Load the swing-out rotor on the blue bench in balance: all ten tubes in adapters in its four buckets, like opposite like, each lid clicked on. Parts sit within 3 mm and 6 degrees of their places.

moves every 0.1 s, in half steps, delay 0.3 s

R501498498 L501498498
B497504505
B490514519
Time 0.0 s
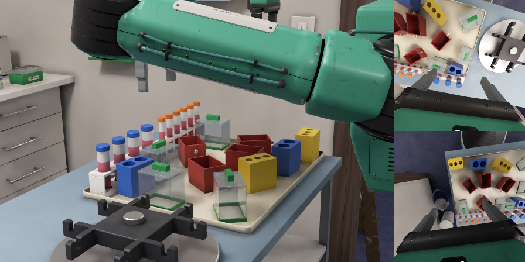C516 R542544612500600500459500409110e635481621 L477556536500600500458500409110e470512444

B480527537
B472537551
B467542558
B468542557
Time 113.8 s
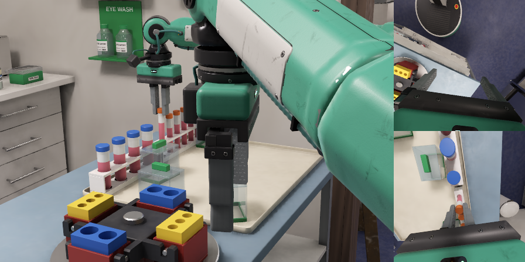C516 R473582600500600500412500547018e566537598 L509556382500600500481500402110e541526299

R513440419
R518466403
R518486395e493494496
R517496391e488492493
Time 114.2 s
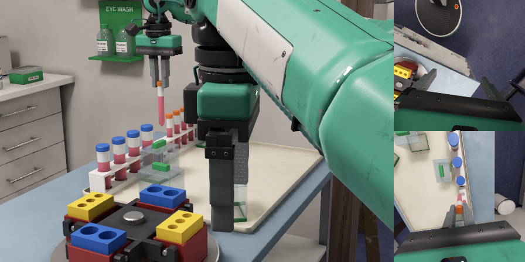C516 R474565590499600500412499547018e565531598 L509556382500600500481500402110e541526299

R519500391e481500490
R519500391e476504487
R519500391e469502483
R519502391e469498481
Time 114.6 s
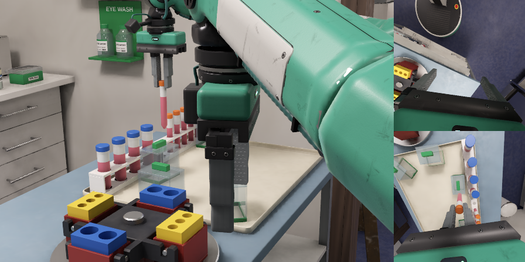C516 R478564567500600500412500547018e563530597 L509556382500600500481500402110e540526299

R519500391e464500478
R519500391e459500473
R517500391500500500500
R517500393
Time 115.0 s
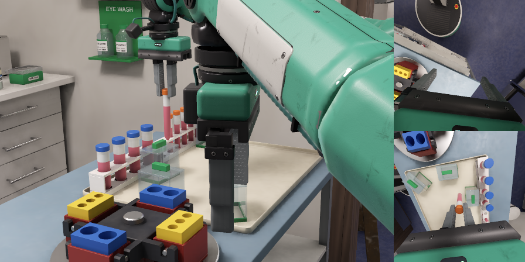C516 R481564545500600500412500547018e558530593 L509556382500600500481500402110e540526299

R517500393
R519500392
R519500391
R519500391
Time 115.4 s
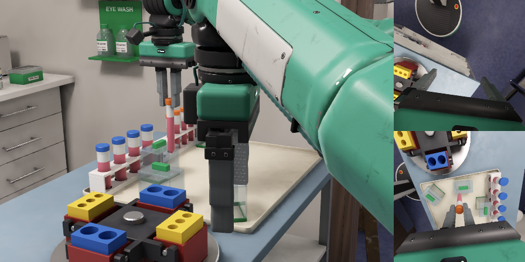C516 R485565519500600500412500547018e548530586 L509556382500600500481500402110e540526299

R519500392
R520500394
R519500392e447490433
R519500392e447488426
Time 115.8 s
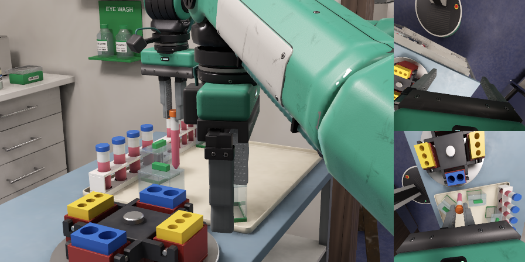C516 R488565499500600500412500547018e537529576 L509556382500600500481500402110e540526299

R519500392e451492425
R519502399e455498424
R514508423e467502440
R511512452
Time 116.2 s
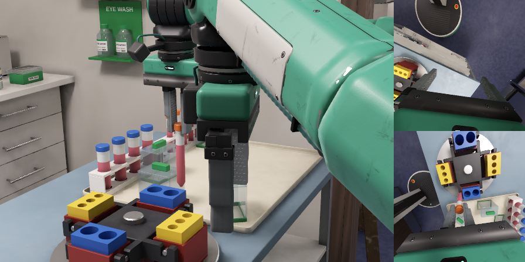C516 R492565476501600500412500547018e526527561 L509556382500600500481500402110e541526299

R507512478
R504506493
hold
hold
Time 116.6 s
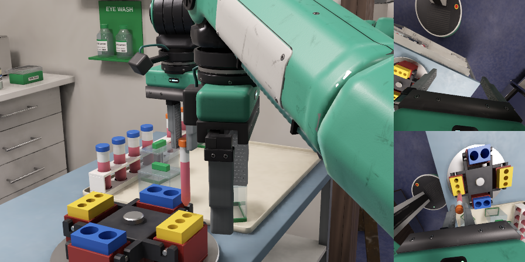C516 R494568464501600500412500547018e521527552 L509556382500600500481500402110e540526299

hold
R502498501
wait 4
R505498503
hold
hold
hold
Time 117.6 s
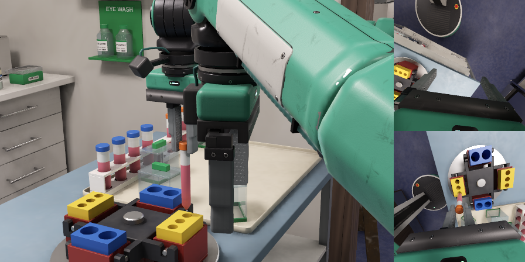C516 R494568464501600500412501547018e521528551 L509556382500600500481500402110e540526299

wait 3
R502506501
R504512499500500502500
R504522499
R502528501
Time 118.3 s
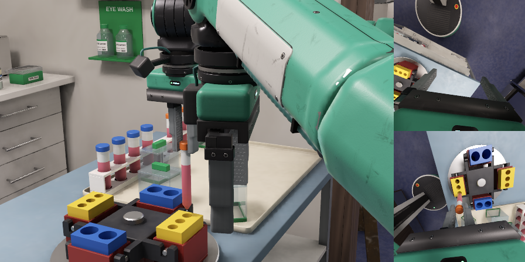C516 R494568464501600500412501547018e521528552 L509556382500600500481500402110e540526299

R502536501
R502538501
R502540501
R502540501
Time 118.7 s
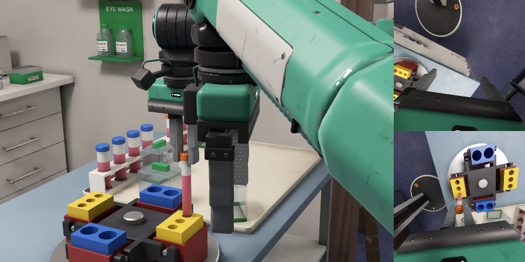C516 R494576464500600500412500547018e521531552 L509556382500600500481500402110e540526299

R502540501
R502538501
R502532501
R502522501
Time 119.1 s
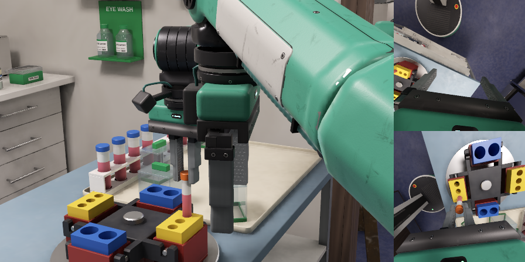C516 R494583464500600500412500547018e521536552 L509556382500600500481500402110e540526299

hold
R502502501
hold
hold
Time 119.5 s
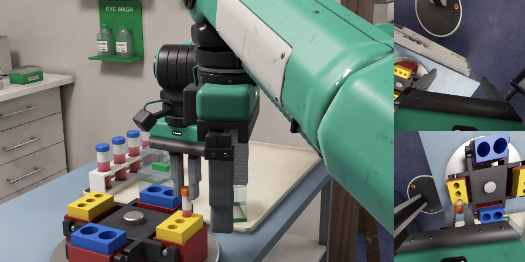C516 R494588464500600500412500547018e521539552 L509556382500600500481500402110e540526299

R502500501500500500513
hold
hold
hold
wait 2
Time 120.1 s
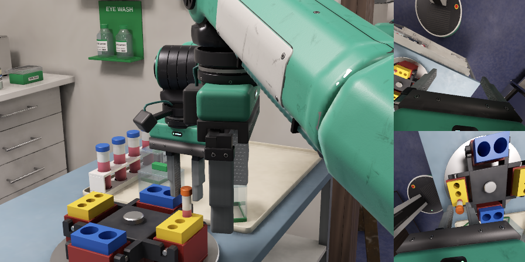C516 R494589464500600500412500547031e521539552 L508556382500600500481500402110e540526299

hold
hold
hold
R503470512
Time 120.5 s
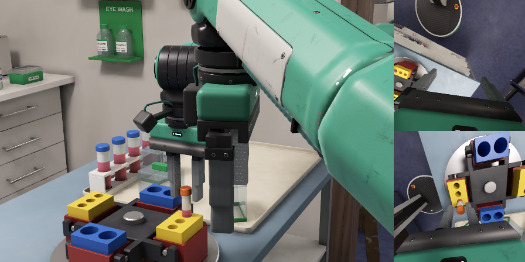C516 R494588464500600500412500547031e521539552 L509556382500600500481500402110e540526299

R500444527
R495438557
R492454586
R490474605
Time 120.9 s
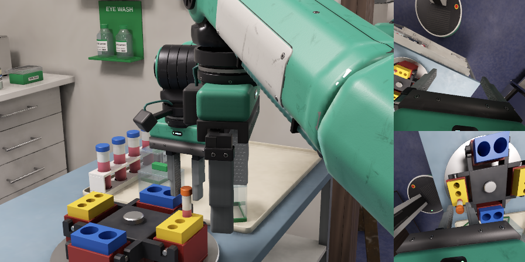C516 R494585465500600500412500547031e522536554 L508556382500600500481500402110e540526299

R490490611
R490500613
R490504611
R490504611500500500500
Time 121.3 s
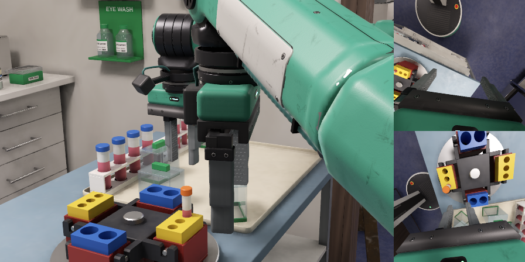C516 R492577483500600500412500547031e531534569 L509556382500600500481500402110e540526299

R490504611
R490504613e558502552
R490504611500500500503e556496546
R490502611
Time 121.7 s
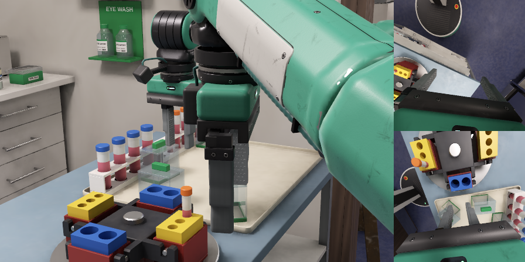C516 R489578506500600500412500547031e544535583 L509556382500600500481500402110e541526298

R490502611
R490502611
R490504611
R490504611
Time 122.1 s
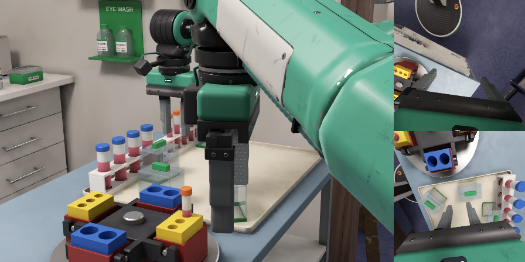C516 R486579532500600499411500547034e556535593 L509556382500600500481500402110e540526299

R489504610
R489502610
R489502610
R491502609
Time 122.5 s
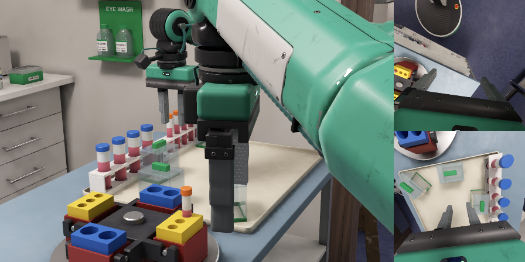C516 R484580552500600499411500547034e565536598 L509556382500600500481500402110e540526299

R491504609500500500500e512496507
R489504610e507494504
R489502610
R491502609
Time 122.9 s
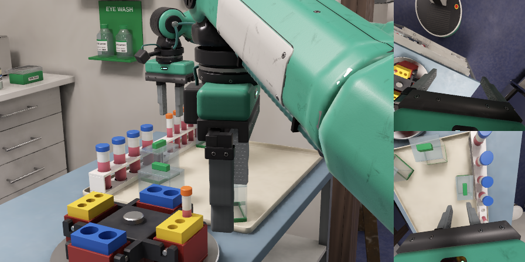C516 R481580575500600499412500547034e571536601 L509556382500600500481500402110e540526299

R490504603
R493510580
R496516552
R498512527502500500500
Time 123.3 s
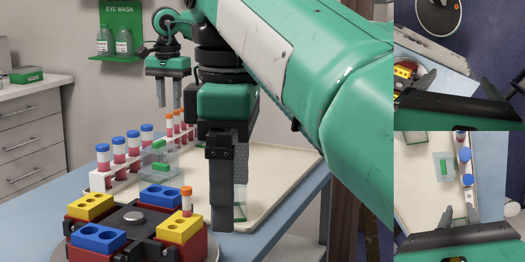C516 R478581599500600499412500547034e571536601 L509556382500600500481500402110e541526299

R500504510
R500500500
hold
hold
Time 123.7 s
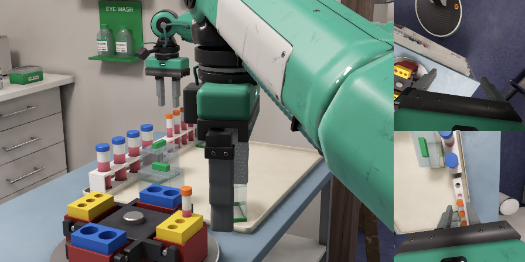C516 R477584609500600500412500547034e570537600 L509556382500600500481500402110e541526299

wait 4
R501496498
hold
hold
R501498498
hold
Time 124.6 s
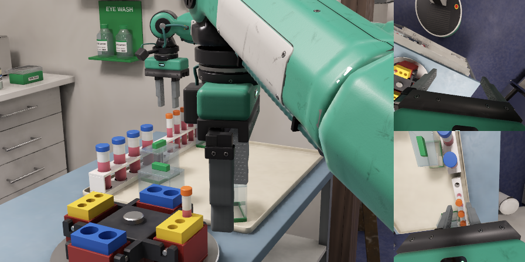C516 R477584609500600500412500547034e569537600 L509556382500600500481500402110e541526299

R503500497
R504514499
R506526499
R504530499
R502524500
R502522500
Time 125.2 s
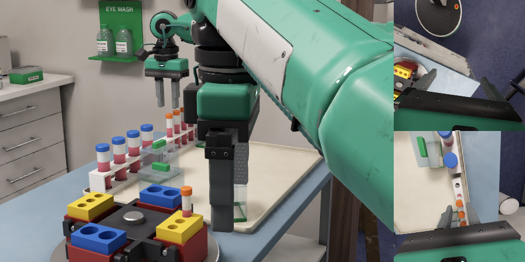C516 R477586608500600500412500547034e570538600 L509556382500600500481500402110e541526299

R504520499
R504512499
R501502498
hold
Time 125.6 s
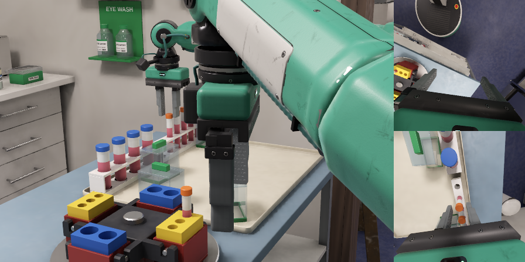C516 R477592609500600500412500547034e570540600 L509556382500600500481500402110e541526299

R501496498500500500466
R502498500
R502498500
hold
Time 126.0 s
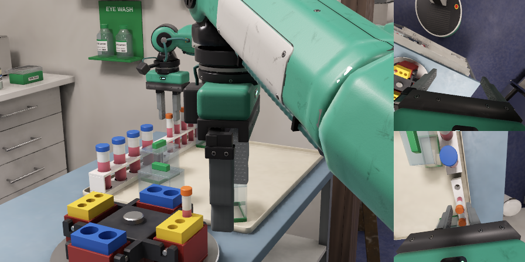C516 R477593608500600500412500547034e570540600 L509556382500600500481500402110e541526299

hold
hold
R502466500
R502430500
R501400498
